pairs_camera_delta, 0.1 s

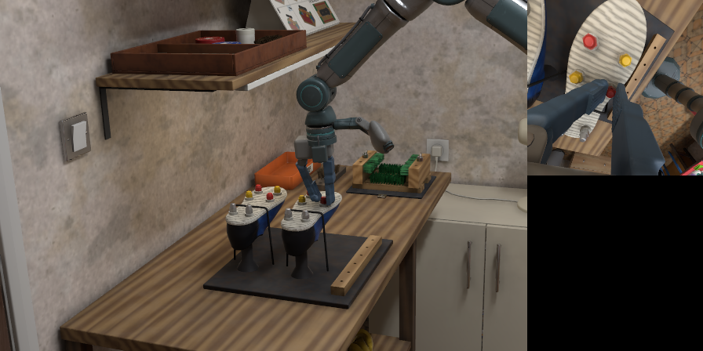R 145 53 1781, 12 95 28, 97 -4 -25, 13. Camera 1557, -5 -96 -29

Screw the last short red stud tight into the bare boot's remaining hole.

position x=-2 y=+2 z=-4 rotation rx=+0.9 ry=+28.2 rz=+8.6 grip=-5
